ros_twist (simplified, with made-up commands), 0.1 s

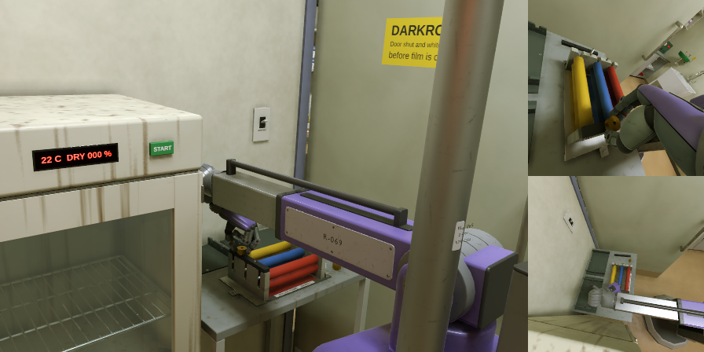R 707 29 112, 0 0 -100, -52 -86 0, 22, tips 14 28 122, 23 64 122, 6 65 123, -8 29 64, -17 30 56. Base. Camera -357 568 652, 84 -47 -26, -48 -88 5

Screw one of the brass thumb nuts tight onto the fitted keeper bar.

twist: {linear: {x: 0.004, y: 0.001, z: 0.005}, angular: {x: 0.00, y: 0.00, z: 1.66}}
gripper: {position: 0.023}
thumb: {thumb_x: -0.005, thumb_y: -0.009, thumb_z: 0.004}
index: {index_x: 0.000, index_y: 0.000, index_z: 0.000}
middle: {middle_x: 0.000, middle_y: 0.000, middle_z: 0.000}
ring: {ring_x: 0.010, ring_y: 0.000, ring_z: -0.009}
little: {little_x: 0.000, little_y: 0.000, little_z: 0.000}
cmd_vel: {linear: {x: 0.000, y: 0.000}, angular: {z: 0.00}}
